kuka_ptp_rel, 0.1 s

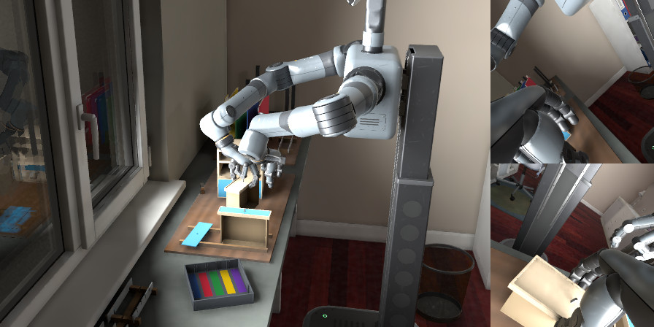R joints 72 20 -78 76 113 -84 -98, 445 70 153, -1 -1 -100, -96 29 0, 51, tips 16 13 124, 27 80 125, 6 80 124, -13 42 57. L joints 29 94 -50 135 134 -45 -80, 330 160 211, -5 -26 -96, 17 95 -26, 40, tips 16 -18 124, 26 -75 125, 6 -75 125, -13 -40 67. Torso joints 721. Base. Camera 99 1905 967, 17 -91 -37, -98 -18 1

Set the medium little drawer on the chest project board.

R: PTP_REL {A1 -0.01, A2 -0.23, A3 0.08, A4 -0.35, A5 -0.07, A6 -0.12, A7 -0.08}
R: GRIP(36.2)
L: PTP_REL {A1 -0.05, A2 -0.04, A3 -0.03, A4 -0.10, A5 0.02, A6 -0.03, A7 -0.12}
L: GRIP(40.5)
